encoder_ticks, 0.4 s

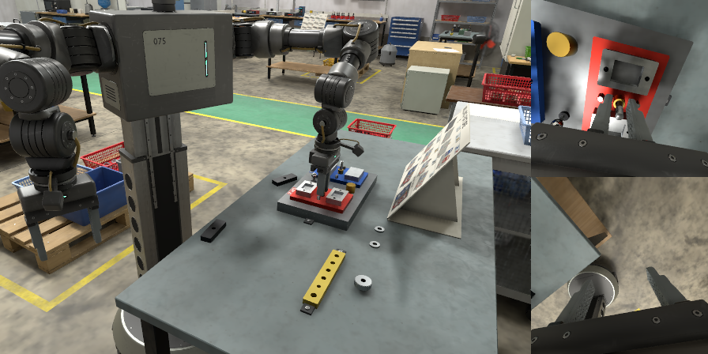R joints 110 59 -119 111 -76 5 -38, 460 -430 1002, 1 0 -100, -5 -100 0, 80. L joints 96 31 -118 108 -65 -2 7, 487 234 913, 0 0 -100, 37 -93 0, 23. Torso joints 793. Base. Camera 1114 -541 1422, -68 59 -44, 65 76 3
3305,2724,695,3307,1184,2109,1618,80,3141,2399,704,3272,1314,2021,2124,23,793,0,0,2048

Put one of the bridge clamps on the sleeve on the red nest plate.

3305,2724,695,3307,1185,2110,1617,80,3201,2404,734,3313,1271,2072,2143,23,793,0,0,2048
